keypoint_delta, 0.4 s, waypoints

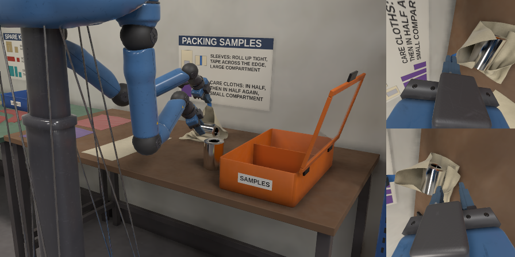R 38 474 1714, 41 70 58, 10 60 -80, 40. L 74 375 1870, 39 70 59, -39 71 -59, 2. Base. Camera 560, 0 27 96, 100 0 0

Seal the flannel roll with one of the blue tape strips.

R478518536513504488474507507 L500500500502497503498503497 B500500500
